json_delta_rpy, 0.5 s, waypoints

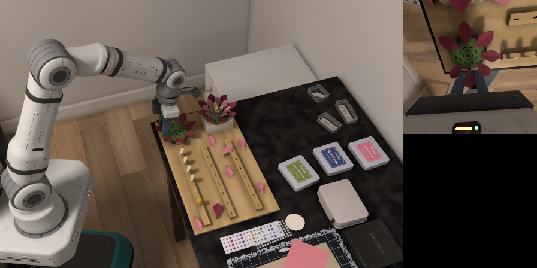R 407 288 60, -16 -7 -98, 40 -92 0, 25. Base. Camera 642 -741 1258, -7 64 -76, 100 9 -2

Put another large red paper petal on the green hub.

{"arm": {"position": {"x": 1.1, "y": -0.3, "z": -4.0}, "rotation": {"roll": -0.4, "pitch": -0.3, "yaw": 1.5}, "grip": 0.21}, "base": {"forward": -0.2, "left": 0.0, "turn_left": 0.0}}
